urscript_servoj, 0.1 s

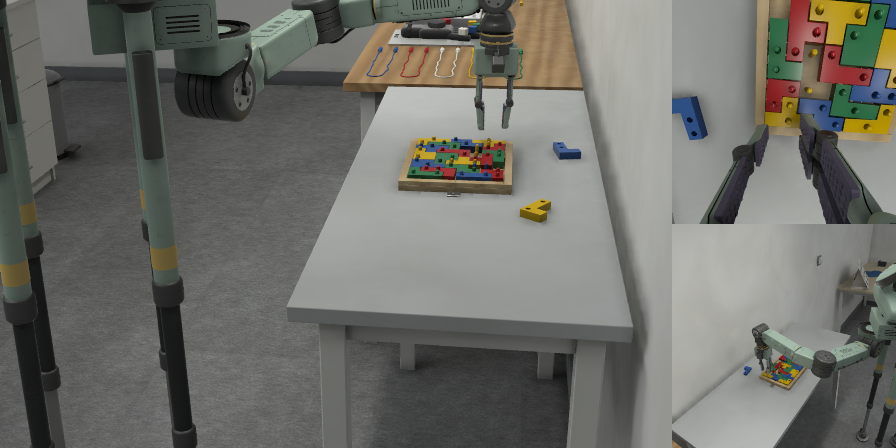R joints -53 99 83 85 81 98 75, 782 90 74, -1 -1 -100, -95 32 1, 35. Torso joints 569. Base. Camera 44 -1704 662, 21 90 -39, 97 -23 -2
servoj([-0.9203, 1.7226, 1.4464, 1.4889, 1.4124, 1.7103, 1.3103])
rq_move(181)
set_torso([0.569])
set_base([0.000, 0.000, 0.0000])

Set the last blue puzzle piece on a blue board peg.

servoj([-0.7499, 1.7275, 1.4826, 1.2455, 1.4433, 1.7012, 1.3453])
